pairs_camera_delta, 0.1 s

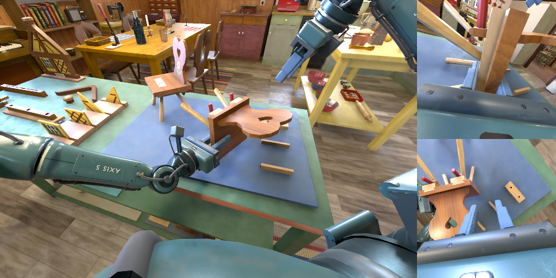R 198 -166 414, -28 48 83, 70 -48 52, 35. L 40 -6 482, 70 -46 54, 71 36 -61, 29. Base. Head -20 43. Camera 417, 0 -73 -68

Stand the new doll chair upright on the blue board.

R: position x=+9 y=-2 z=+0 rotation rx=+0.1 ry=+0.2 rz=-0.1 | L: position x=+2 y=-15 z=-17 rotation rx=-6.2 ry=+5.0 rz=-4.9 grip=-28
